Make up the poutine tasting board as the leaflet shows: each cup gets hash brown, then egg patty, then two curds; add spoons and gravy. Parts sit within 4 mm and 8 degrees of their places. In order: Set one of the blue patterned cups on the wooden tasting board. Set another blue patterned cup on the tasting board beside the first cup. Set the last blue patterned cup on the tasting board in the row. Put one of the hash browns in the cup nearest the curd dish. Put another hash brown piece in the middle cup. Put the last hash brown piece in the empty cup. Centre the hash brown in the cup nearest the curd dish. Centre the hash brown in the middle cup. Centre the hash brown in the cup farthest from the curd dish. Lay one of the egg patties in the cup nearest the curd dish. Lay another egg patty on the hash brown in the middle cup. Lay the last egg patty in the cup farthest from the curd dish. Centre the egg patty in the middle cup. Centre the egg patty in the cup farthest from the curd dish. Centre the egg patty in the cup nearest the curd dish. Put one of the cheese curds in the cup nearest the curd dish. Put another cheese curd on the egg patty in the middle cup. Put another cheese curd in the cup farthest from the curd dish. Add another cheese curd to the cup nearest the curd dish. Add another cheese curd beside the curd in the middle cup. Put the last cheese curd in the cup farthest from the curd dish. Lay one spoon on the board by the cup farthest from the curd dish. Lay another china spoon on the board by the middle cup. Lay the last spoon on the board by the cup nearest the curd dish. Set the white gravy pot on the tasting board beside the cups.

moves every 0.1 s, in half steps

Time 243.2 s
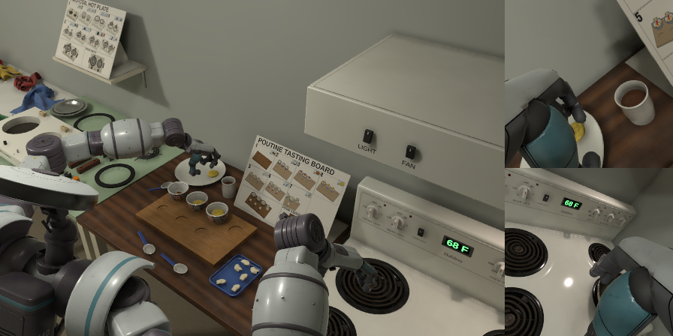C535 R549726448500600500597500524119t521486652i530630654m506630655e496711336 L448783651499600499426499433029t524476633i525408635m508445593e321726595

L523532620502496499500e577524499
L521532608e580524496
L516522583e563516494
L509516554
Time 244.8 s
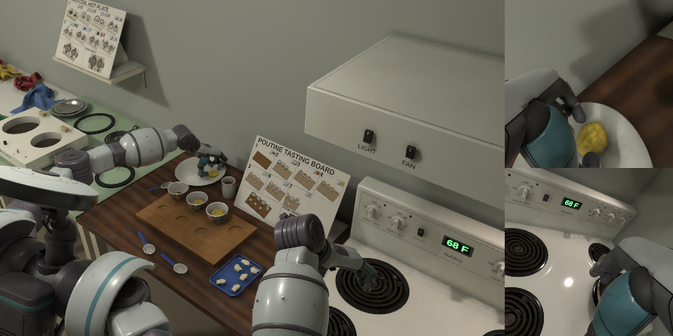C535 R549726448500600500597500524119t521486652i530630654m506630655e496711336 L454804677500600501424501435029t524476633i525408635m508445593e342740593

L500512500
hold
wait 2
Lt500497500i500504500
Lt500496500i500505500
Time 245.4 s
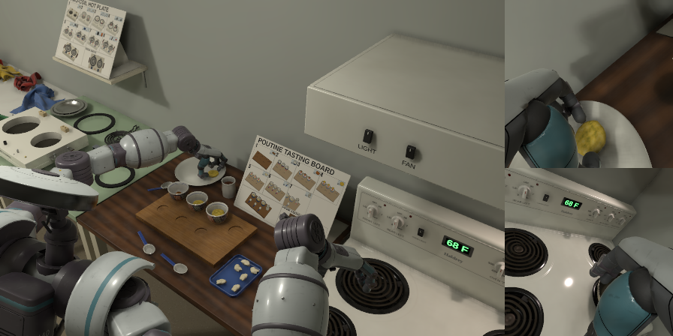C535 R549727448500600500597500524119t521486652i530630654m506630655e496711336 L454805677500600501424501435028t524475633i525408635m508445593e343740593

Lt500495500i500505500
Lt500496500i501505500
Lt500499499i500502499m500500499
Lt500498499i500503499m501500496
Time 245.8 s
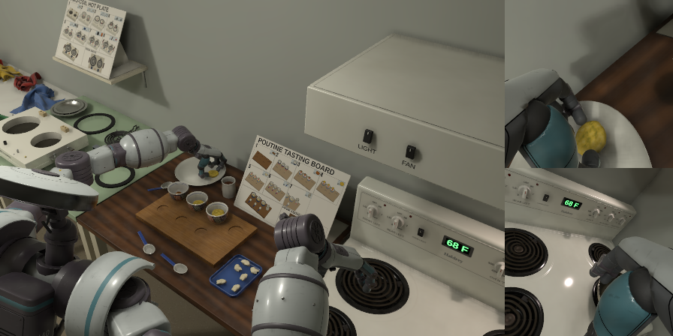C535 R549726448500600500597500524119t521486652i530630654m506630655e496711336 L454805677500600501424501435024t524473634i525412636m508445593e343740593

hold
Lt500496499i500503499m500500496
Lm500500496
L500500500
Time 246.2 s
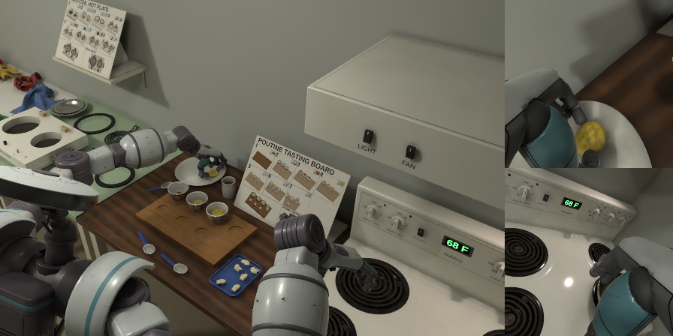C535 R549727448500600500597500524119t521486652i530630654m506630655e496711336 L454805677500600501424501435024t524473634i525412635m509445589e343740593

Lm500500496
hold
L500498500m500500496
Le501492502
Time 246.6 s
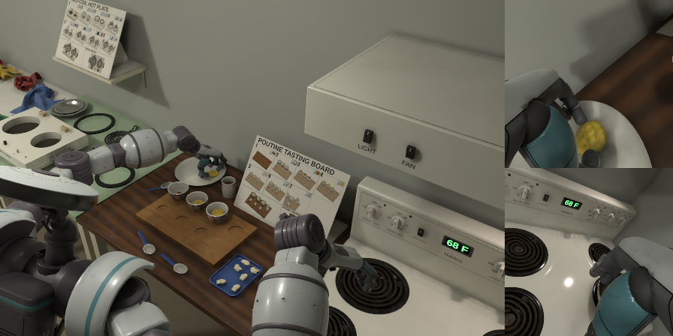C535 R549727448500600500597500524119t521486652i530630654m506630655e496711336 L454805677500600501424501435024t524473634i525412635m509445584e342740593

L500498500
L500496500
L500494500
L500492500
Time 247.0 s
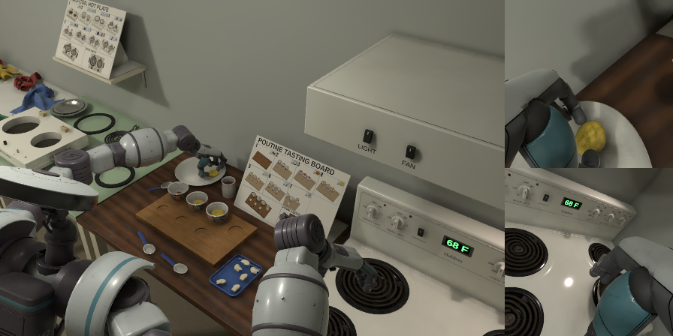C535 R549726448500600500597500524119t521486652i530630654m506630655e496711336 L453805677500600501424501435024t524473634i525412635m509445582e342739593

L500488500
L500484500
L499472498
L496456493
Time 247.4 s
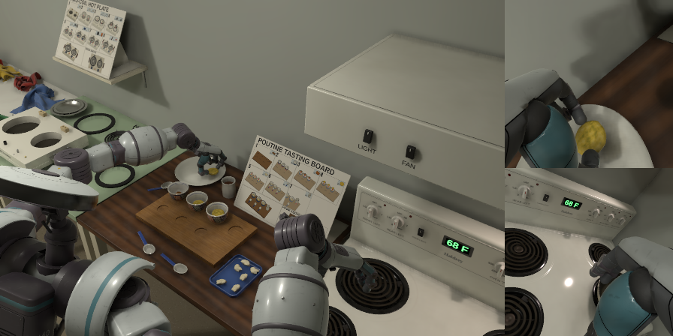C535 R549727448500600500597500524119t521486652i530630654m506630655e496711336 L453801677500600501424501435024t524473634i525412635m509445582e342738593

L483444476
L462444447e419464509
L442450421e390464507
L430462402498498499500e377472500
